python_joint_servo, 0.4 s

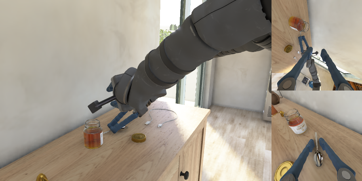R joints 23 76 -55 103 -165 16 52, 574 -438 20, 80 19 -57, 24 -97 0, 20. L joints 105 -2 -134 76 60 28 -43, 583 -258 216, 12 -93 -34, 22 -31 92, 32. Camera 649 481 445, -18 -95 -27, -98 18 0
right.servo_j([0.399, 1.332, -0.952, 1.790, -2.875, 0.278, 0.906])
right.gripper.move(0.020)
left.servo_j([1.826, -0.033, -2.331, 1.330, 1.042, 0.490, -0.758])
left.gripper.move(0.032)

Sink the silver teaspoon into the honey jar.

right.servo_j([0.366, 1.318, -0.917, 1.784, -2.878, 0.286, 0.895])
left.servo_j([1.825, -0.034, -2.332, 1.328, 1.041, 0.491, -0.757])
